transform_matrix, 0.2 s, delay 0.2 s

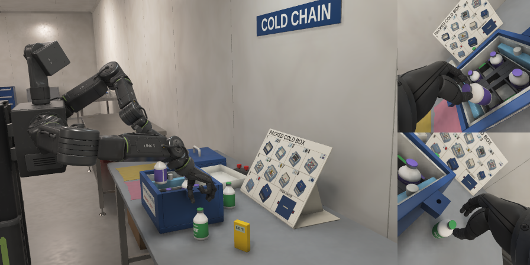R 509 -378 135, 0 0 -100, 100 1 0, 38, tips 13 14 104, 20 64 105, 5 64 105, -8 34 55, -18 33 50. L 453 -91 211, 0 0 -100, -100 0 0, 14, tips 12 -23 104, 20 -49 106, 5 -50 105, -8 -36 47, -18 -35 43. Base. Camera 129 -1454 563, 33 93 -18, 94 -34 -4
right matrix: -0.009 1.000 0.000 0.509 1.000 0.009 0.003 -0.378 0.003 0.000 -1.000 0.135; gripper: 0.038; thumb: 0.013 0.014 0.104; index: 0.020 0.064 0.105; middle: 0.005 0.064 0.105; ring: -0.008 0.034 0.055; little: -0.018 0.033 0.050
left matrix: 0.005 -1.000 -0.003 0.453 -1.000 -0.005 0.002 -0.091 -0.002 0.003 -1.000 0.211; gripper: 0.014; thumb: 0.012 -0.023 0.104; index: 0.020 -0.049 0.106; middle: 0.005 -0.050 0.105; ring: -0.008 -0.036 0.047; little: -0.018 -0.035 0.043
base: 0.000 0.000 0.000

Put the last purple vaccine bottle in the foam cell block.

right matrix: -0.009 1.000 0.000 0.509 1.000 0.009 0.002 -0.378 0.002 0.000 -1.000 0.135; middle: 0.005 0.065 0.105; little: -0.018 0.033 0.049
left matrix: 0.004 -1.000 -0.003 0.453 -1.000 -0.004 0.002 -0.090 -0.002 0.003 -1.000 0.180; gripper: 0.000; thumb: 0.014 -0.041 0.099; index: 0.018 -0.039 0.102; middle: 0.005 -0.043 0.102; ring: -0.008 -0.035 0.047
